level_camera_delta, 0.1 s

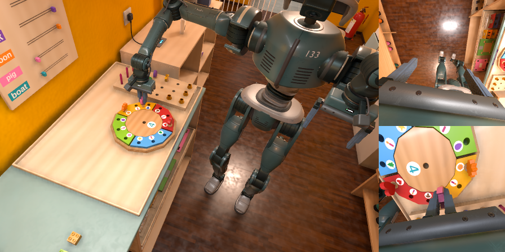R -142 791 843, 0 100 1, -94 0 33, 11. L 429 473 426, 0 100 0, -83 0 55, 110. Base. Camera 911, 7 75 66, 100 -10 0

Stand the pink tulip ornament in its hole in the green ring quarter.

R482498451500500500489 L500500500 B500500500
